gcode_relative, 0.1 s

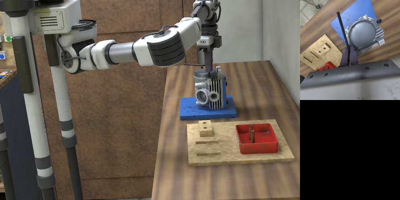R 662 138 176, -1 0 -100, 32 95 0, 4. Base. Camera 628 -1573 657, -10 94 -32, 99 8 -8

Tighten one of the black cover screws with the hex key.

G91 G1 X-0.2 Y-0.4 Z0.1 A0.0 B0.0 C12.7 S0.3
